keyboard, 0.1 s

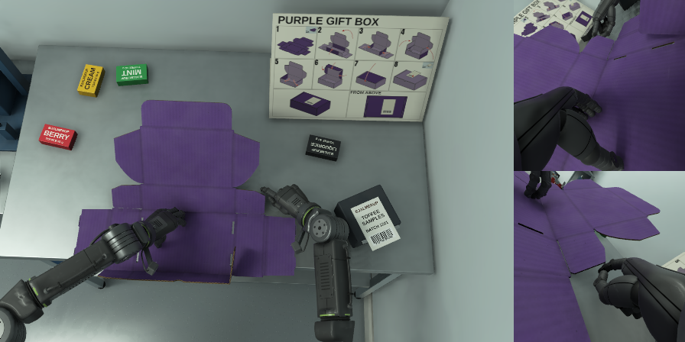R 63 1311 395, -23 94 26, -61 -35 71, 0, tips 27 66 79, 25 92 101, 5 34 54, -8 32 49, -19 32 46. L -209 1296 308, 1 100 1, -69 1 -73, 68, tips 12 2 105, 17 -77 106, 3 -80 105, -11 -81 102, -23 -81 89. Base. Camera 2160, 0 94 34, 100 -1 0

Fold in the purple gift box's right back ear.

L> z2
